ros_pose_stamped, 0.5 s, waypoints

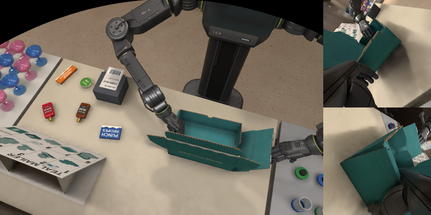R 531 -101 19, 42 6 -90, -6 100 4, 4, tips 12 29 104, 19 45 106, 4 46 104, -11 46 102, -23 45 91. L 518 288 93, 26 0 -97, -16 99 -4, 70, tips 12 1 104, 18 -81 105, 3 -81 105, -11 -82 103, -23 -83 88. Base. Camera 903 -6 942, -45 -18 -87, -34 94 -2
right_pose: {position: {x: 0.5309, y: -0.1011, z: 0.0192}, orientation: {x: -0.025, y: 0.975, z: 0.027, w: 0.217}}
right_gripper: {position: 0.0038}
right_thumb: {thumb_x: 0.0118, thumb_y: 0.0292, thumb_z: 0.1040}
right_index: {index_x: 0.0192, index_y: 0.0452, index_z: 0.1059}
right_middle: {middle_x: 0.0036, middle_y: 0.0459, middle_z: 0.1039}
right_ring: {ring_x: -0.0106, ring_y: 0.0456, ring_z: 0.1018}
right_little: {little_x: -0.0228, little_y: 0.0451, little_z: 0.0913}
left_pose: {position: {x: 0.5177, y: 0.2883, z: 0.0926}, orientation: {x: -0.081, y: 0.988, z: -0.012, w: 0.130}}
left_gripper: {position: 0.0699}
left_thumb: {thumb_x: 0.0124, thumb_y: 0.0014, thumb_z: 0.1043}
left_index: {index_x: 0.0177, index_y: -0.0810, index_z: 0.1053}
left_middle: {middle_x: 0.0034, middle_y: -0.0812, middle_z: 0.1052}
left_ring: {ring_x: -0.0107, ring_y: -0.0819, ring_z: 0.1025}
left_little: {little_x: -0.0232, little_y: -0.0827, little_z: 0.0884}
base: {forward: 0.0000, left: 0.0000, turn_left: 0.000}

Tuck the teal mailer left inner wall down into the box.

right_pose: {position: {x: 0.5312, y: -0.1025, z: 0.0152}, orientation: {x: -0.026, y: 0.975, z: 0.028, w: 0.218}}
right_gripper: {position: 0.0000}
right_thumb: {thumb_x: 0.0162, thumb_y: 0.0580, thumb_z: 0.0901}
right_index: {index_x: 0.0161, index_y: 0.0273, index_z: 0.0971}
right_middle: {middle_x: 0.0041, middle_y: 0.0413, middle_z: 0.1011}
right_ring: {ring_x: -0.0103, ring_y: 0.0428, ring_z: 0.1007}
right_little: {little_x: -0.0224, little_y: 0.0441, little_z: 0.0909}
left_pose: {position: {x: 0.5243, y: 0.1864, z: 0.1143}, orientation: {x: -0.025, y: 0.985, z: -0.010, w: 0.172}}
left_gripper: {position: 0.0409}
left_thumb: {thumb_x: 0.0130, thumb_y: -0.0122, thumb_z: 0.1040}
left_index: {index_x: 0.0177, index_y: -0.0724, index_z: 0.1059}
left_middle: {middle_x: 0.0034, middle_y: -0.0750, middle_z: 0.1052}
left_ring: {ring_x: -0.0107, ring_y: -0.0771, ring_z: 0.1025}
left_little: {little_x: -0.0231, little_y: -0.0783, little_z: 0.0911}
base: {forward: -0.0001, left: 0.0000, turn_left: 0.000}
